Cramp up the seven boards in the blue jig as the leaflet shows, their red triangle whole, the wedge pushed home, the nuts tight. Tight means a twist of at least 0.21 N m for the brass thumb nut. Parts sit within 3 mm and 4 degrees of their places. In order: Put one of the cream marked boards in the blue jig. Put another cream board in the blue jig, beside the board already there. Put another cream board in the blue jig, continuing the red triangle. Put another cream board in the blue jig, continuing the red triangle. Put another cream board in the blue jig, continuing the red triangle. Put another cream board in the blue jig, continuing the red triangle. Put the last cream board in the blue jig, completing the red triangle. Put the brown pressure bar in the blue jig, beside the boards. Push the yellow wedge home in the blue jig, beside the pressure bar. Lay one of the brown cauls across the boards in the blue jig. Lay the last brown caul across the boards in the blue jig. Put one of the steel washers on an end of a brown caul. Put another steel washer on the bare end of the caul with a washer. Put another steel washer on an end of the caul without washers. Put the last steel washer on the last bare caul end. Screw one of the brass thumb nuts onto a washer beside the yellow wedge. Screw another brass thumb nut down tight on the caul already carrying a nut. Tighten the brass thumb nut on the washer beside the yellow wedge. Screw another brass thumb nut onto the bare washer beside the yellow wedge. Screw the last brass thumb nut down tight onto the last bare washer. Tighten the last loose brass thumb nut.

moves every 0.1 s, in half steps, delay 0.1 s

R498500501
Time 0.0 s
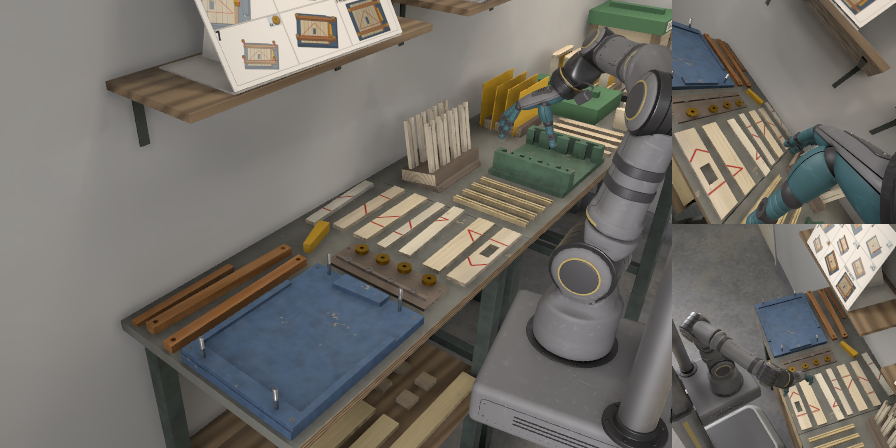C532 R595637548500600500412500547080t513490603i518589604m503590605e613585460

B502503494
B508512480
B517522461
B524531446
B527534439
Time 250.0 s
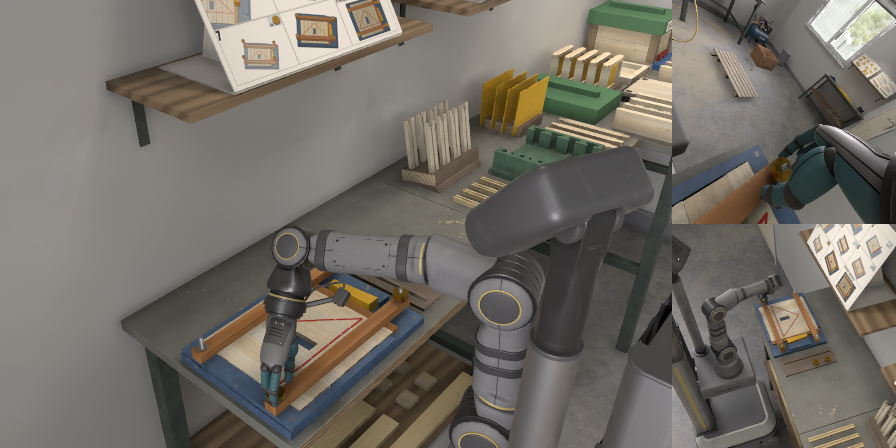C532 R477686429500600500463500407024t513515604i515567606m506536562e555635424

R512500551i498496499
R539500535i499495500
R553500519i500495500
R555498507i501495500
R548498487i501498500
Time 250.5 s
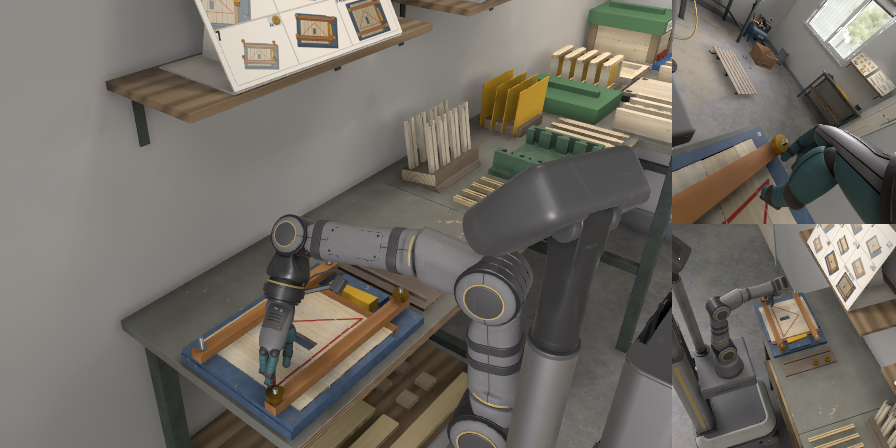C532 R478686438500600500461500408023t513515604i511564605m506536562e554635426

R539498465i501500500
R519500447i501501500
R494500439
R466500451i500501500
R443500471
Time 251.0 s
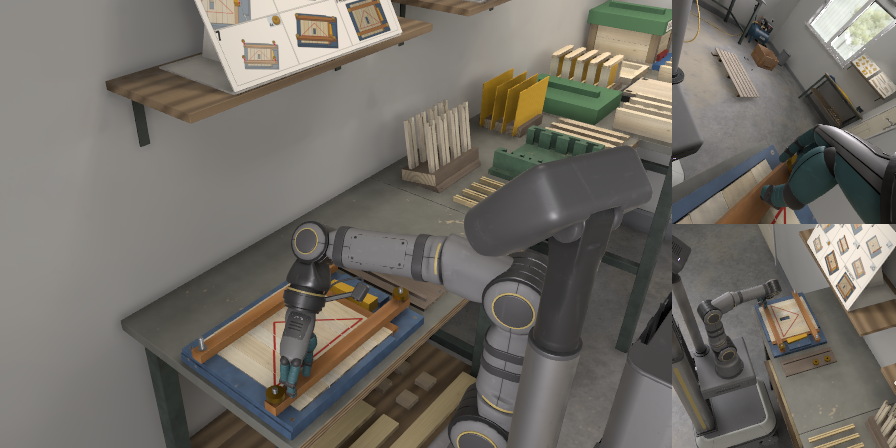C532 R484686430500600500462500408022t513515604i513563605m506536562e561635421

R442500488
R458500500
R479498501
hold
hold
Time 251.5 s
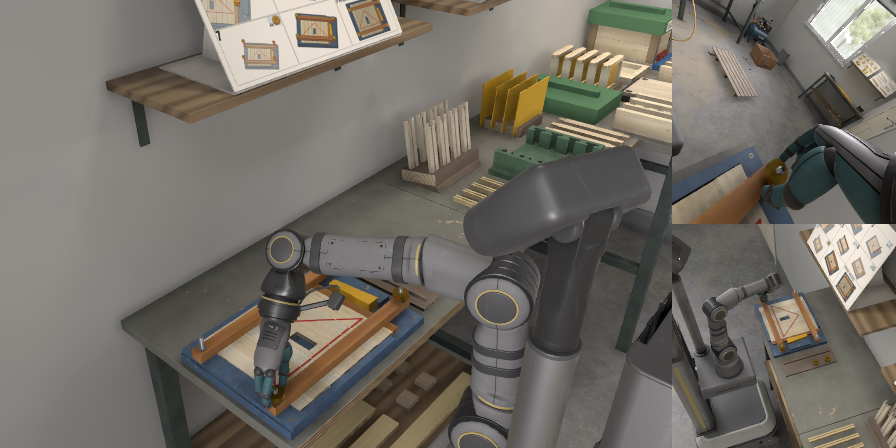C532 R476686427500600500462500407022t513515604i513563605m506536562e555635424

hold
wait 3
Re504500507
hold
hold
R501504502500502500500t500504500i500496500e508500509
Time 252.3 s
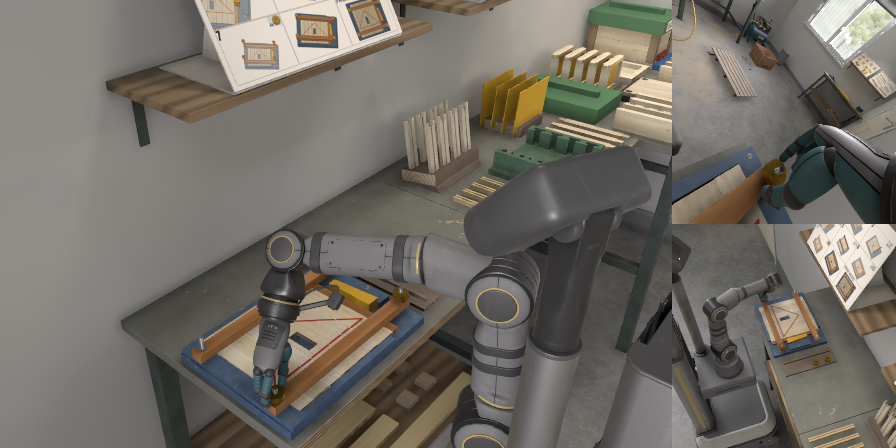C532 R476686427500600500462500408022t513515604i513563605m506536562e556635425

R503506501500504500500t500505500
R503506501500506500500i500496500
R503502501500506500500t500504500i500496500
R501500502501506502500t500504500i500496500
R501500502500510500500t501506499i501494499
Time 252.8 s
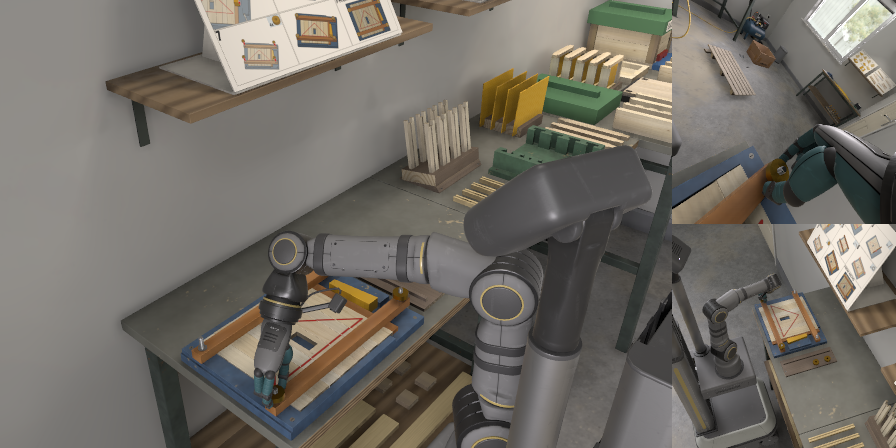C532 R476687427500600500459500409015t513520605i513559605m506536562e557635426

R501500502500534500500t502520494i503480494m500500498
R501500502500560500500t503533486i505468485m500500497
R501498502500582500500t504535484i506466483
R501498502500590500500t505536483i506465482m500500497
R498498501498594501500t507535483
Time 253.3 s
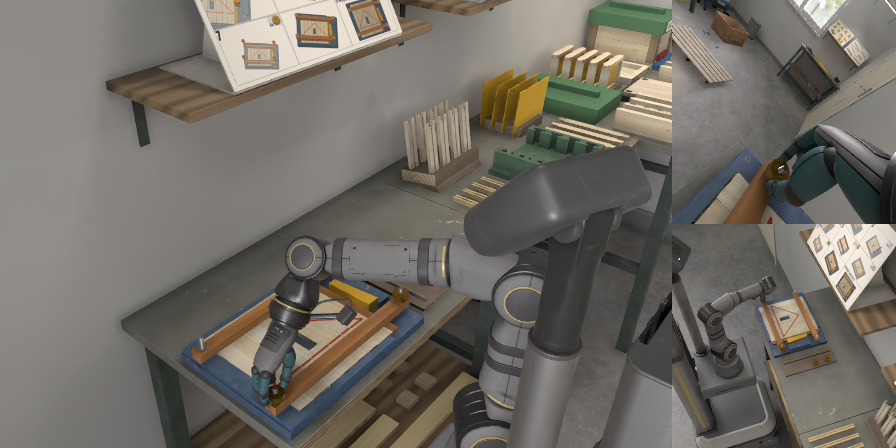C532 R476687427500600500428500431011t511523604i513556605m506537559e567635424

R499498503499594503500m500500497
R499498503499596503500
R499498503500596500500
R499498503500596500500m500500498
R501498502500594500500
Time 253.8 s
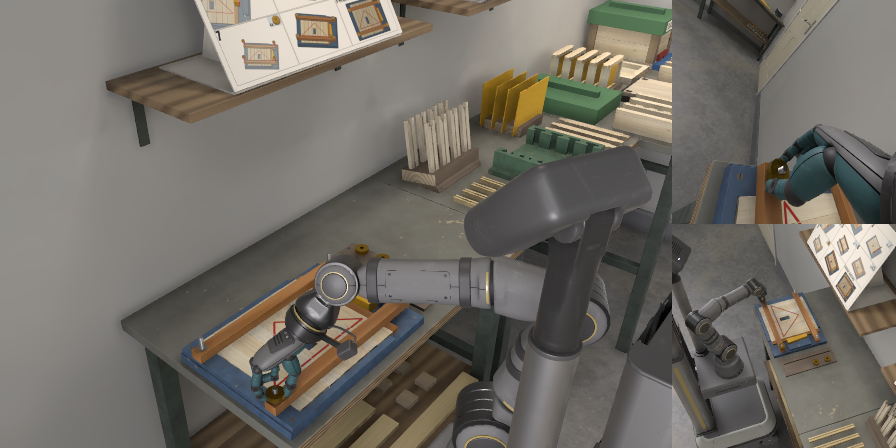C532 R476687427500600500402500482011t512523604i513557605m506537556e577638418

R501498502500594500500
R501498502498594501500m500501498e497512441
R501498502498596501500e488506456
R501498502498596501500
R501498502500596500500
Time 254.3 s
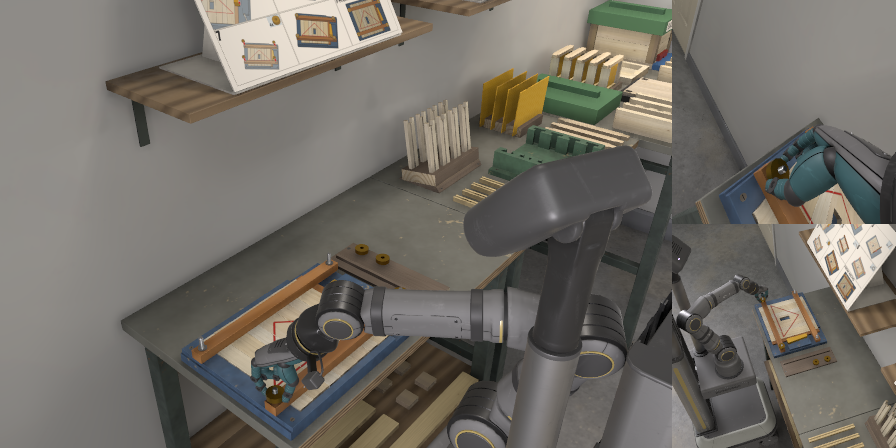C532 R476687427500600500411500545011t512523604i513557605m506538553e579640406

R501498502500596500500
R501498502500596500500
R501498502500596500500
R501498502500596500500
R501498502500596500500
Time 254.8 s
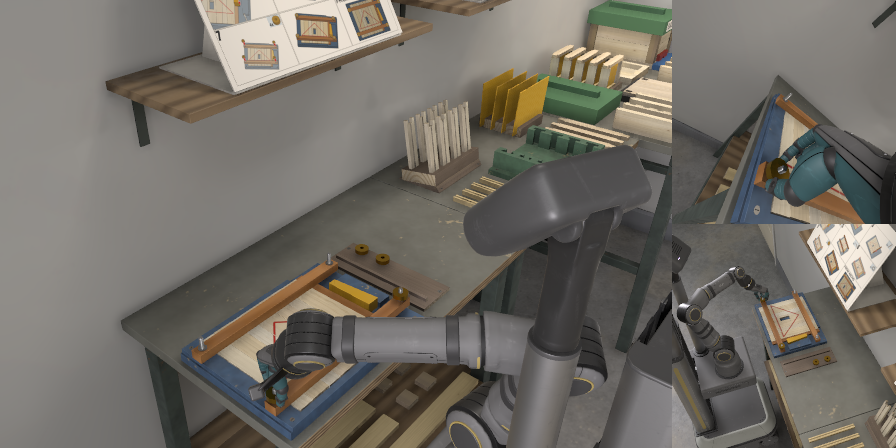C532 R476687427500600500457500590011t512523604i513557605m506538553e570640399

R501498502498596501500
R501498502498594501500
R501498502498594501500
R501498502500594500500
R501498502500594500500e410532470
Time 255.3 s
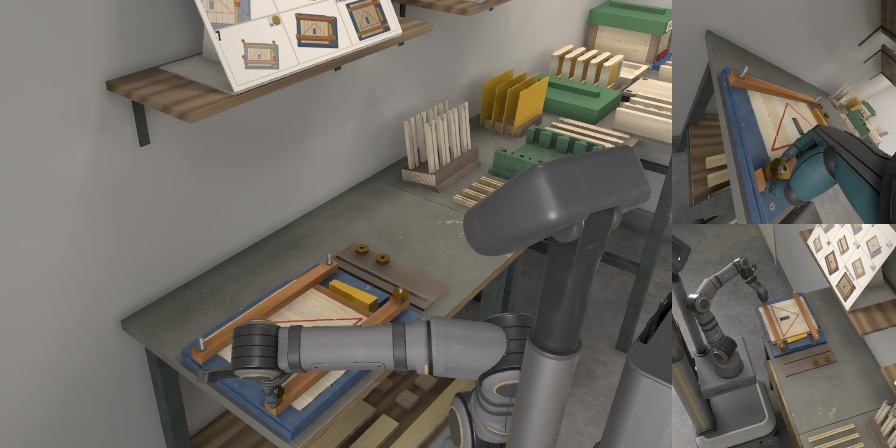C532 R476687427499600500528500596011t512523604i513557605m506538553e550641396

R501498502500590500500
R501498502497566499500
hold
hold
Rt509535483
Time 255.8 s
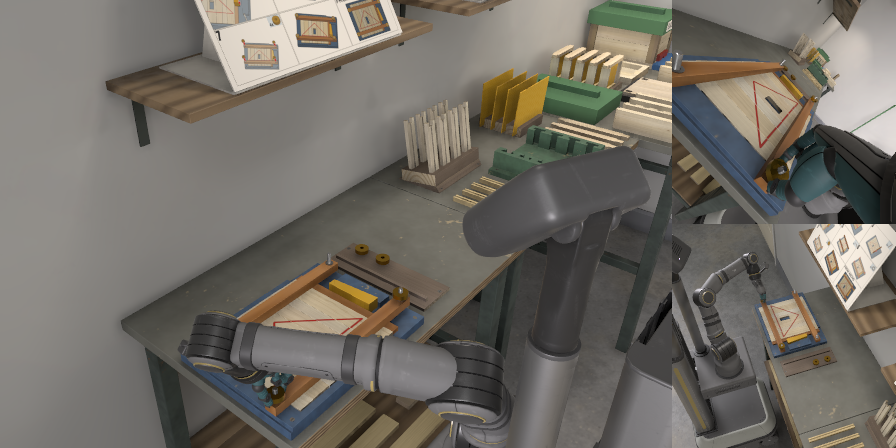C532 R476687427500600500564500576011t510523604i513556605m506538553e538646392

hold
R503498501500500500500
Rt505519494i503481494
R501498502500498500500t499500500i500499500
R501498502500494500500t499499500i499501500
Rt500499500i499501500
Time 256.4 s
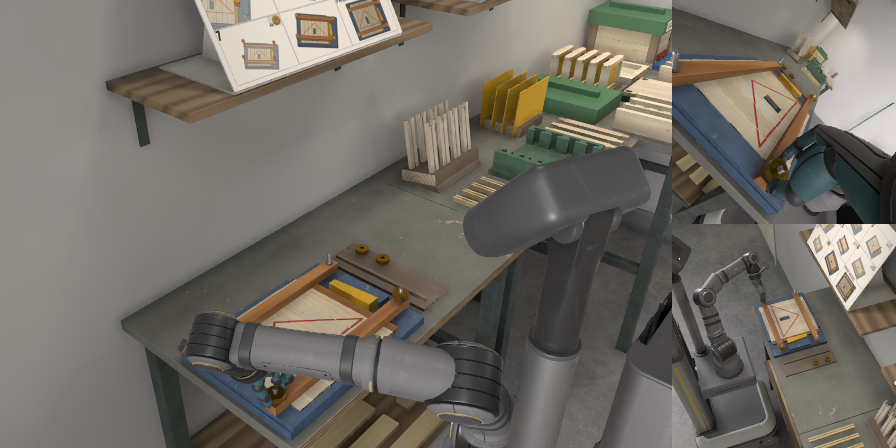C532 R476687427500600500565500576013t510522604i514557605m506538553e538646392

R501498502501470502500t500499500i499501500
R501498502499428503500t500498500i500502500
R501500502498388501500t501493500i500507500m500499504e608460533
R501500502500366500500t502494500m500499506e626466532
R498502501502358499500t503497500i500503500m500499506
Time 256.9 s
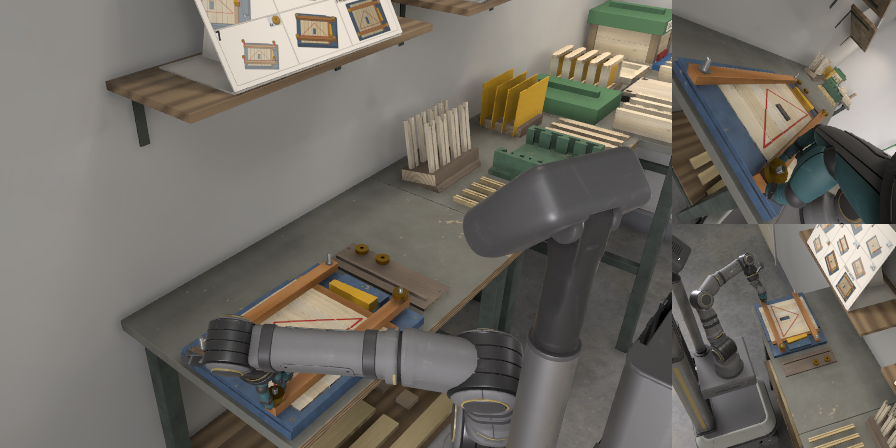C532 R476687427499600499530501595021t510516604i513563606m506537555e552641396

R500500500502354499500i500499500m499500505
R500500500502352499500m499500504
R501498502500352500500
R501496502501352502500
R500496504499352503500
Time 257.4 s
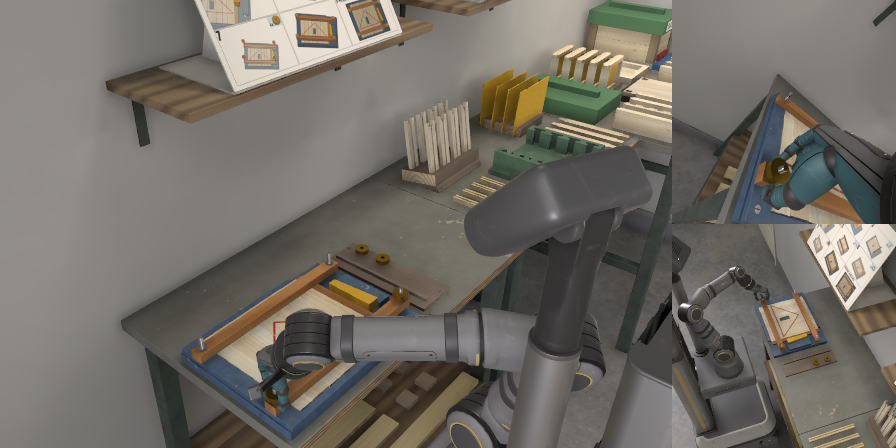C532 R476687427501600500444501583022t513515604i513564606m505536562e571640401

R499498503501372502500
R499500505501414502500
hold
hold
hold
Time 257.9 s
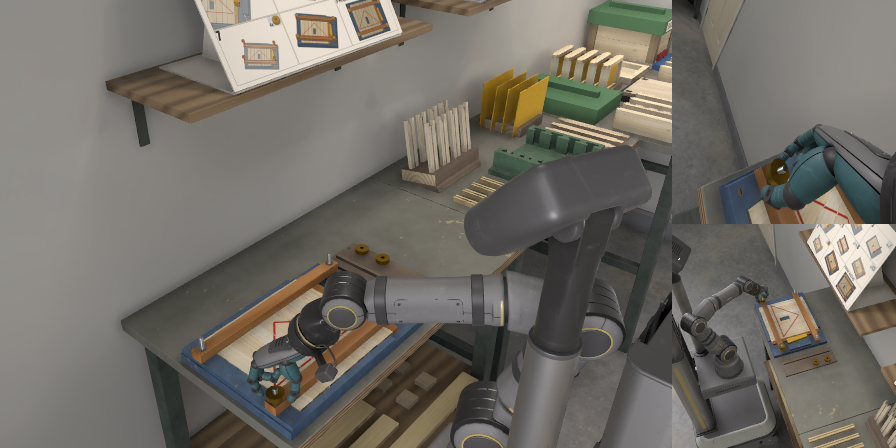C532 R476687427500600500402500520022t513515604i513564606m505536562e580639414

hold
R500498500500502500500t500502500i500497500
R500498500500504500500t500505500i500494500
R501498502500506500500
R499500503500506500500t500504500i500494500
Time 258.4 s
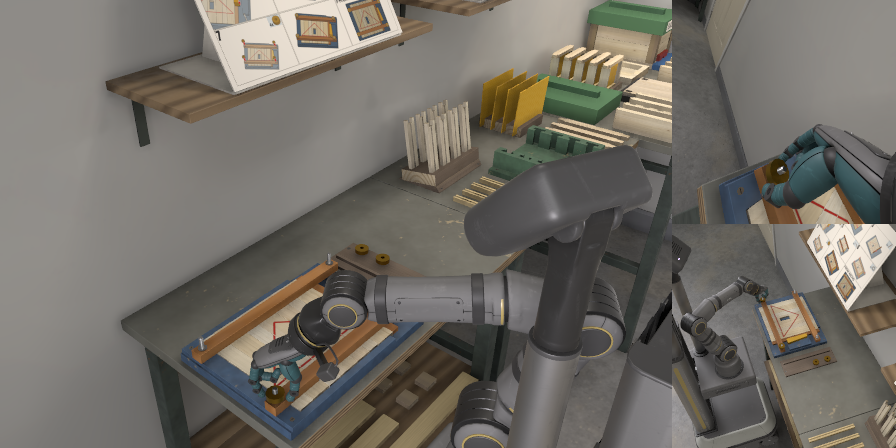C532 R476687427500600500402500520017t513518604i513560606m505536562e580639414

R499500503500506500500t500504500i500499499
R499500503500512500500t500504500
R501500502500534500500t501512497i501485496m500500499
R501500502500560500500t503525491i504472490m500500497
R501500502498582501500t502523492i503474491
